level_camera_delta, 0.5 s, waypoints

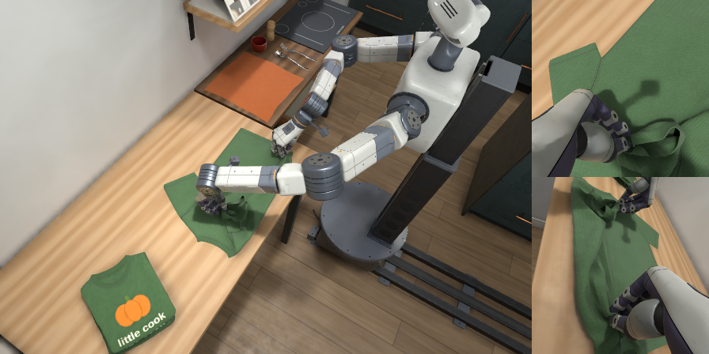R 135 1074 831, -2 100 -2, -88 -3 -48, 0, tips 13 37 125, 21 51 126, 3 51 126, -13 47 121, -28 49 109. L -71 1080 605, 43 88 -21, 63 -45 -63, 0, tips 13 -39 125, 22 -49 125, 4 -50 126, -12 -47 122, -28 -49 109. Base. Camera 1917, 6 83 56, 100 -7 0

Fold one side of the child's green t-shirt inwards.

R503496502501500500500t505534484i498481491m502489494r500500500l500500500 L500500500t506468485i497519491m501509495l500499500 B500500500
